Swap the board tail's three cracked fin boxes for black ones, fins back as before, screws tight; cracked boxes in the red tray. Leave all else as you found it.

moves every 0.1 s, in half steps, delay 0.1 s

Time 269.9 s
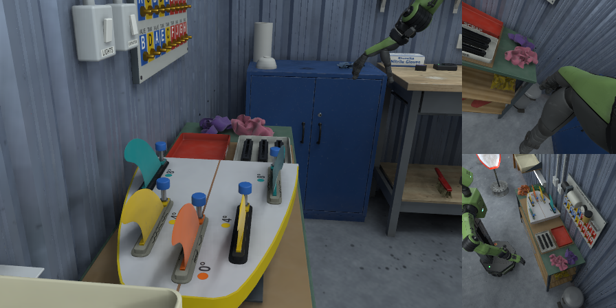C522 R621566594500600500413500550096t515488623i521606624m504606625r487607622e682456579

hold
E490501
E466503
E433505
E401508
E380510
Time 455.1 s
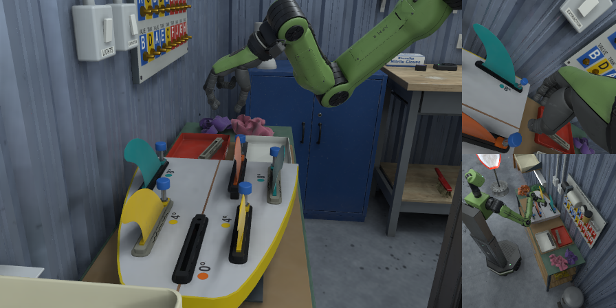C522 R499559473493598518403489523034t515522624i524572625m506571625r490540566e565555507

hold
hold
hold
R512510478496492499500
R524524453492486497500
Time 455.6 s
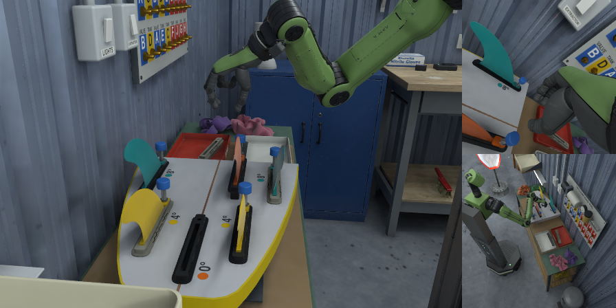C522 R499559473493598518403489523034t515522624i524572625m506571625r490540566e566555507

R535542437489482496500
R535558435486480498500
R524566457488486498500
R509562481492494499500
R501540494
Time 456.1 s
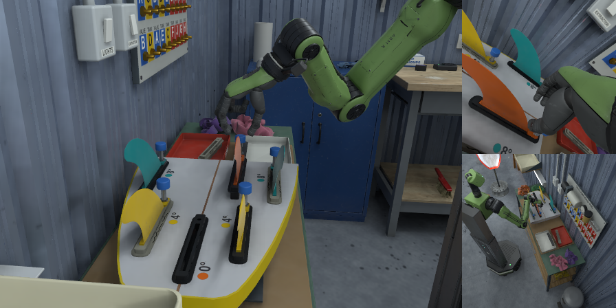C522 R507571459494600507401493509034t515522624i524572625m506571625r490540566e575563502

hold
R500502498500500500500
hold
hold
R502512500498502500500
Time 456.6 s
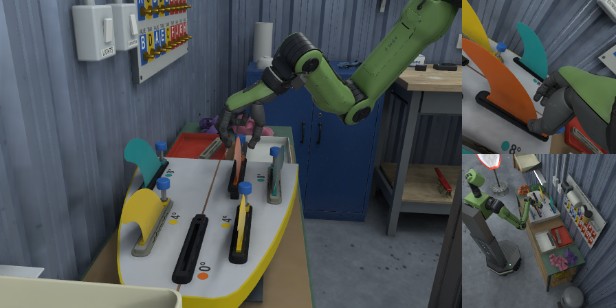C522 R507577459494600506401494509034t515522624i524572625m506571625r490540566e578565503

R502528500
R500536502498500498500
R498534502498500500500
R498534502498500500500
R500532502498500500500
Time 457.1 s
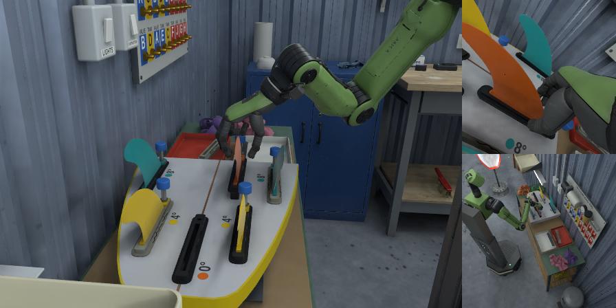C522 R507583459495600504401495509034t515522624i524572625m506571625r490540566e581566504

R500520500
R500506500
hold
hold
Rt500505500i500496500m500495500
hold
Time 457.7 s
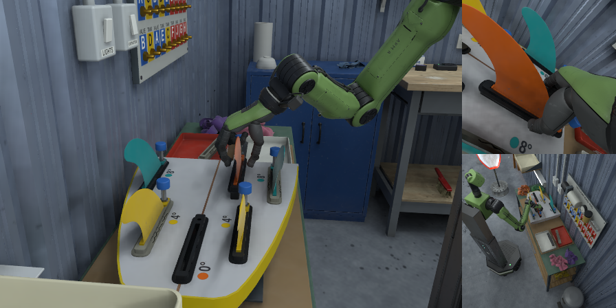C522 R507588459496600503401495509034t515522624i524572625m506571625r490540566e583567505

Ri500496500m500495500
Rt500504500i500496500m500495500
Rt500504500i500496500m500495500
Rt500504500i500495500m500495500
Rt500504500i500495500m500495500
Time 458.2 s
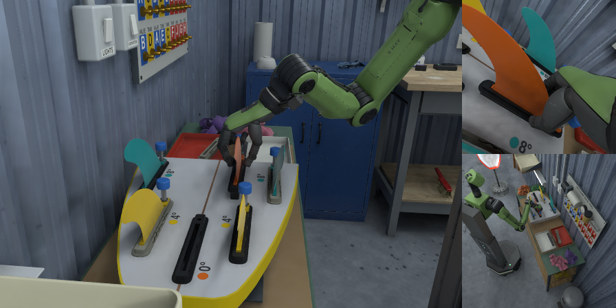C522 R507588459496600503401495509020t515529624i524565625m506563625r490540566e583567505

Rt500504500i500495500m500495500
Rt500504500i500495500m500495500
Rt500504500i500495500m500495500
Rt499504500i500495500m500495500
Rt499504500i500495500m500495500
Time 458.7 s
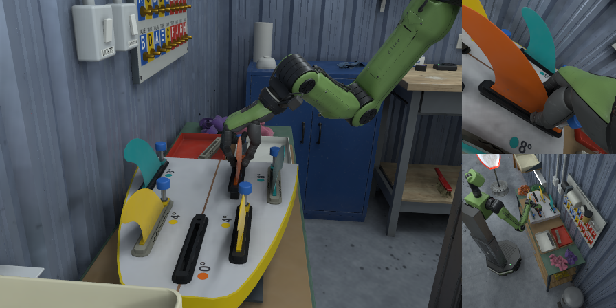C522 R507588459496600503401495509005t515535624i524557626m506555626r490540566e583567505

Rt501509497i499495498m500496498
Rt504530486i497486494m499487492r500500497
Rt507546471i495478488m498479485
Rt508548466i494475486m498476483r500500497
Rt508548466i493473485m498475483r500500497
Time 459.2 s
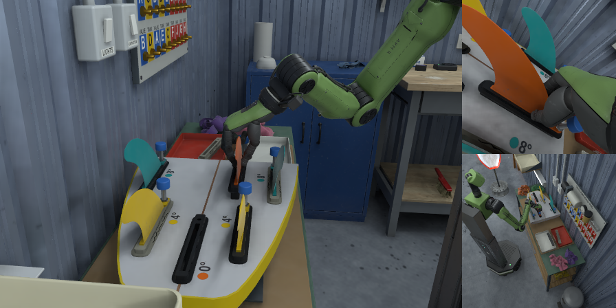C522 R507588459496600503401495509000t515538624i524555625m505553625r490540564e583567505

Rr500500497
Rr500500497
Rr500501497
hold
R500492500r500501497
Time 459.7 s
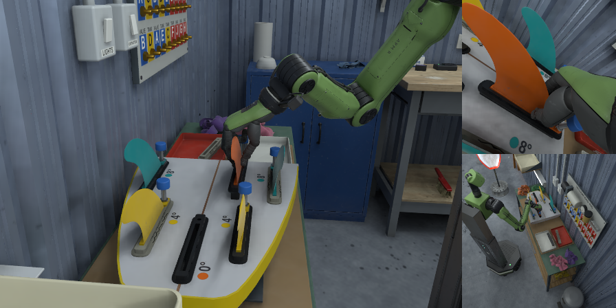C522 R507588459496600503401495509000t516539623i525555626m506553625r490541559e583567505

R500478500
R500468498502502502500
R500464498m497474482r500501499
R500462498
R502460500502502500500
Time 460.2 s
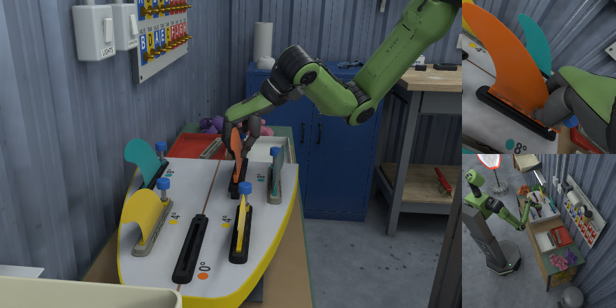C522 R507581459495600504401494511000t516539623i525555626m506553625r490542556e579565504

R493456507502506500500
R477450516502512502500
R460450530499522504500
R444454545499530504500
R438460554499534504500
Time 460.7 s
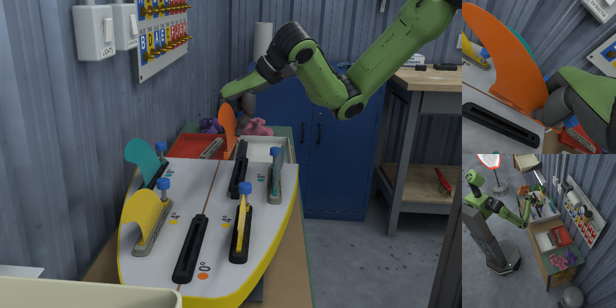C522 R502570463493600505402492520000t516539623i525555626m506553625r490543556e572561503

R440466557499534504500
R450472552500528502500
R462476542500522502500
R477484529500514502500t508547467i493472484
R492494513
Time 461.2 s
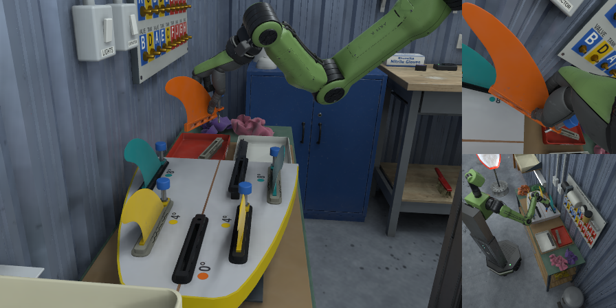C522 R487561476493600506412491546000t516539623i525555626m506553625r490543556e562552505

R499498504
hold
hold
hold
B500500502
B500500512
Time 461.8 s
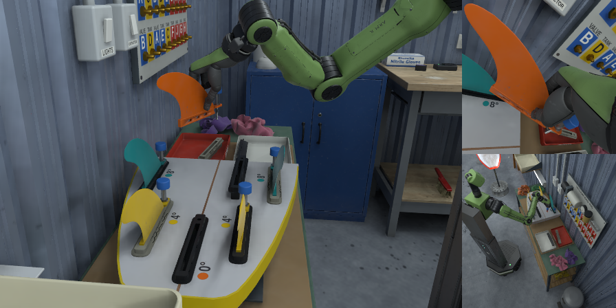C522 R486561478492599507413490548000t516539623i523555626m506552625r490543556e561551506

B500500527
B500500542
R499498494 B500500554
B500500563
B500500570
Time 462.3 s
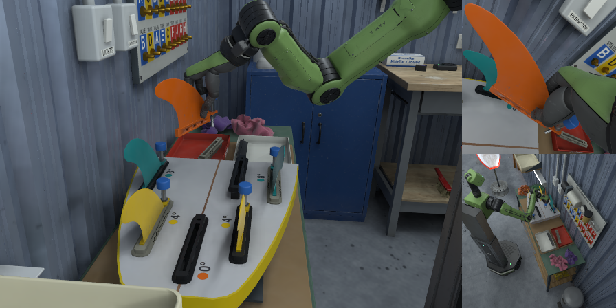C522 R485561458492599506408490538000t516539623i523555626m506552625r490543556e556551494

Rt507546468 B500500573
B500500572
B500500570
B500500564
B500500555
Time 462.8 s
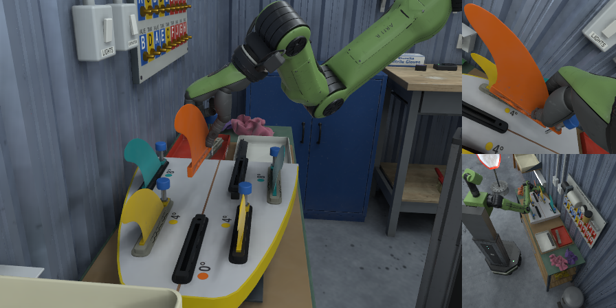C522 R491561412491600503401490512000t516539623i523555626m506552625r490543556e550551466

B500500544
B500500530
R500500503 B500500515
hold
hold
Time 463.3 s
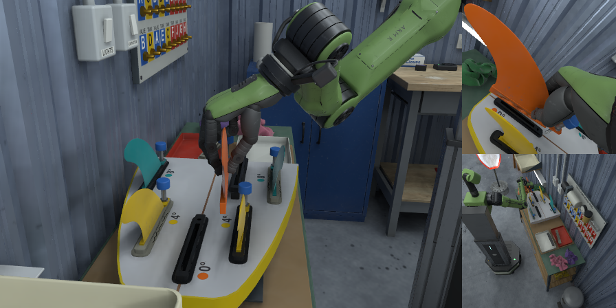C522 R500561388490599502401490498000t516539623i523555626m506552625r490543556e550551450

R500498500
hold
hold
R486508507499502502500
R470518514499506504500
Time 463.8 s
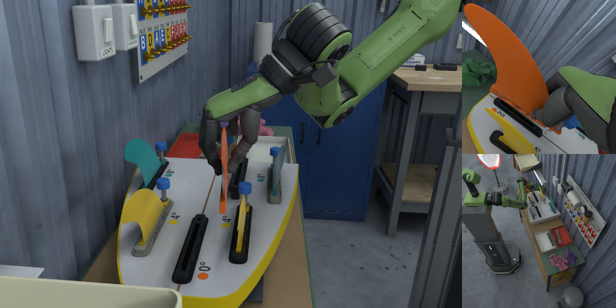C522 R500561389490599502401490498000t516539623i523555626m506552625r490543556e550551450

R456532521499510504500
R451544524500512503500
R460556524502508501500
R473558519503502500500
R487552513
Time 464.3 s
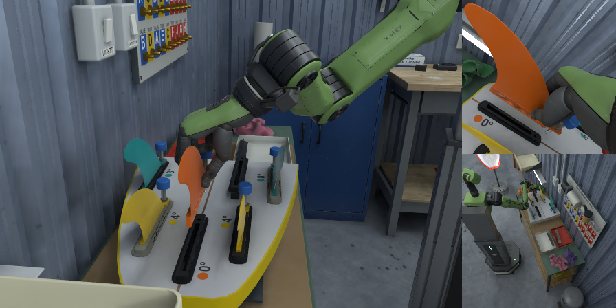C522 R489571394488599503401488505000t516539623i523555626m506552625r490543556e549550455

R495540506497500500500
R500532503
R502526501497500500500
R500516500
hold
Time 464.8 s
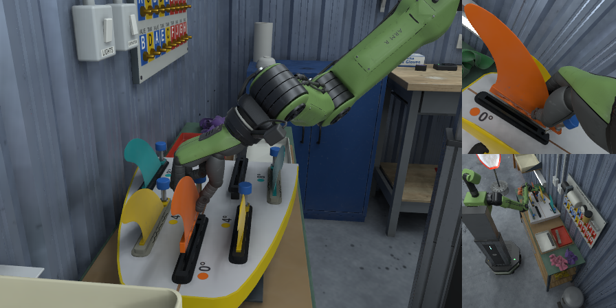C522 R487582396488599502401488505000t516539623i523555626m506552625r490543556e551553459

hold
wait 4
R501498498
Rt506546469i493471483
hold
hold
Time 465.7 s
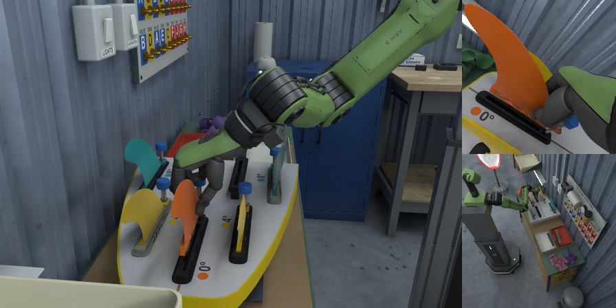C522 R487582396488599502401488505000t516539623i524555625m506552625r490543556e551553459

hold
R500504500500500500500
R500508500
R500510500
R500510500500500500500
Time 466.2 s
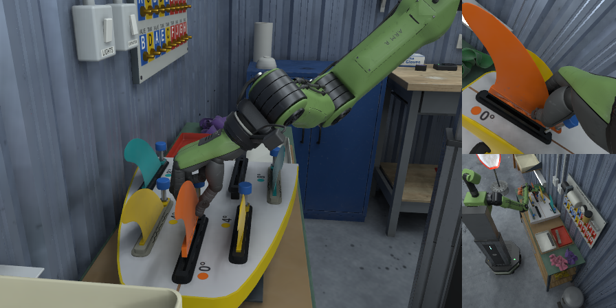C522 R487583396489599501401489505000t516539623i524555625m506552625r490543556e552553459

hold
hold
hold
R500502500501500498500
R500506500501502498500
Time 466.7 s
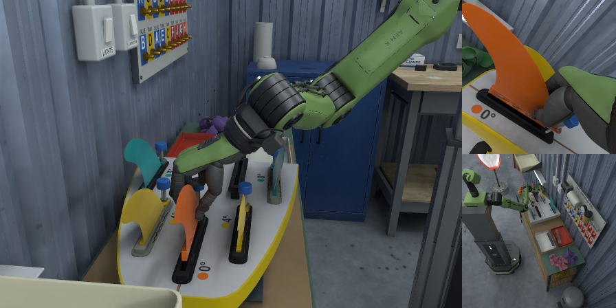C522 R487585396489599501401489505000t516539623i524555625m506552625r490543556e552553459

R500510500500502497500
R500510500500502497500
R500510500500502497500
R500510500500502497500
R497508500
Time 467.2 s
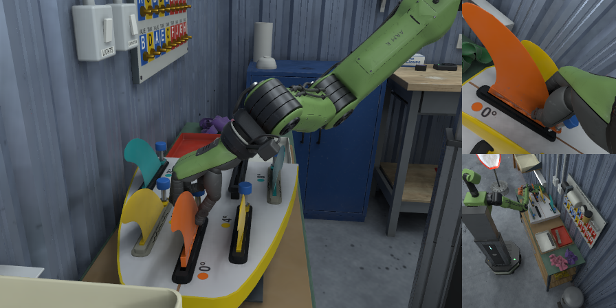C522 R487588396492600502401492507000t516539623i524555625m506552625r490543556e552554458

R497504500
R500502500
R503502500
R501502498
R498504499
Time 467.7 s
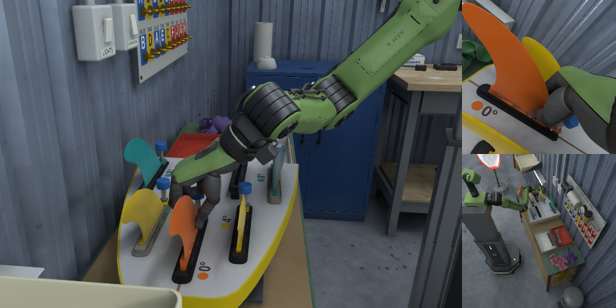C522 R487589396492600502401492507000t516539623i524555625m506552625r490543556e553554457

R500506500498502499500
R502510501497502500500
R502510501
R502510501
R500510500
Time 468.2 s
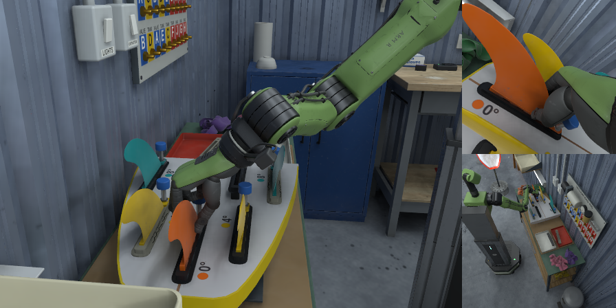C522 R486591396492600501401492508000t516539623i524555625m506553625r490543556e553554458

R500510500497500500500
R500508500
R500500500500500500500
hold
hold
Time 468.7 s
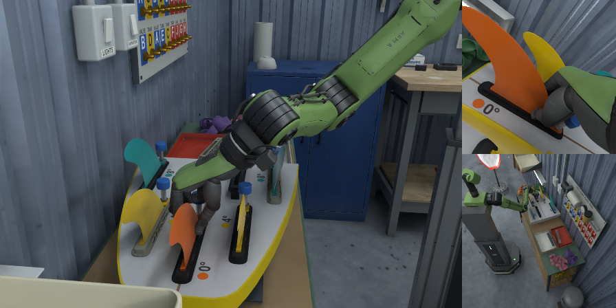C522 R486592396492600500401492508000t516539624i524555625m506552625r490543556e553555458

hold
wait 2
Rt506543474i493474485m498477484
Rt502521492i497487495m499489494
Rt500499500i500501500m501500500
Rt500499500i500502500m500502500
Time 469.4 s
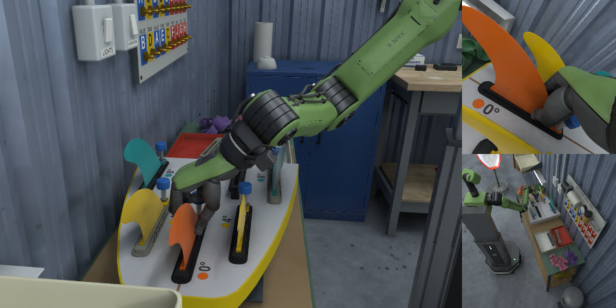C522 R486592396492600500401492508000t516538624i525555626m506552625r490543556e553555458

Rt500498499i500503500m500503500
Rt500498500i500504500m500504500
Rt500492500i500508500m500511500r500499503
Rt499493500i499507500m500509500r500499505
Rt499496500i499504500r500499505
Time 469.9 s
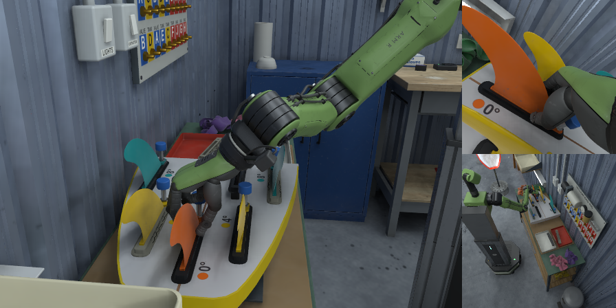C522 R486592396492600500401492508012t516533624i525561626m507559625r490542557e553555458

Rr500499506
Rr500499505
hold
hold
Rr500500501
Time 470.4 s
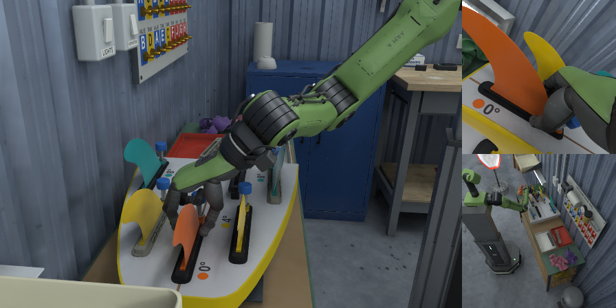C522 R486592396492600500401492508021t515529624i524565626m506565625r490541565e553555458

hold
hold
hold
hold
R502482501501508498500t500494500i500506500m500506500
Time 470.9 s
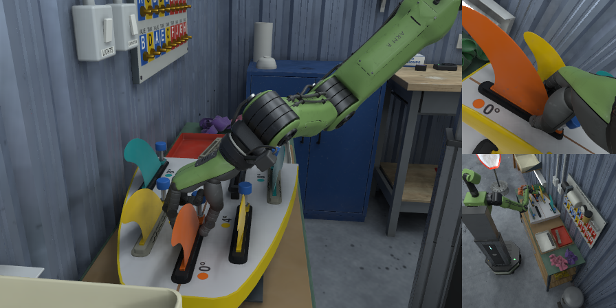C522 R486592396492600500401492508021t515529624i524565626m506565625r490541566e553555458

R503462503500516497500t500489500i500511500m500511500
R503452503497518497500t500490500
R502452507497520497500
R499454510497522497500
R497456510497522497500
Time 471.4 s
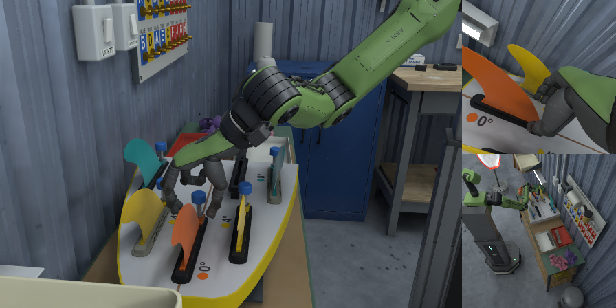C522 R487581397494600499403495525043t515518624i524576626m506576625r490541566e550551455

R495458512497520500500
R493462515497520500500
R493466515497522500500
R494468513496522499500
R493468515497522500500
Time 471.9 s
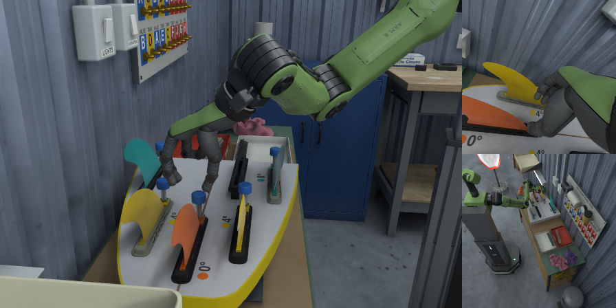C522 R485572400494600497409496542043t515518624i524576626m506576625r490541566e547548453

R492466516496520502500
R489462517495520503500
R489464517495520503500
R494494516497518500500
R502526517500516497500
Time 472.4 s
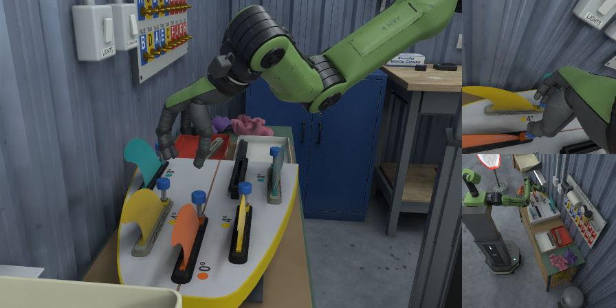C522 R483563404491599494419497559043t515518624i524576626m506576625r490541566e544543451

R510548513502510494500
R512556510505506491500
R515558510505504491500
R518558510506502492500
R518552510505498494500
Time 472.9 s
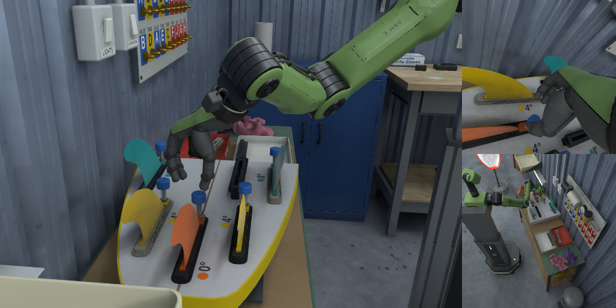C522 R486576408498600497424500565043t515518624i524576626m506576625r490541566e546546452

R515542510505494497500
R509524505
hold
hold
R500500500
Ri500501500
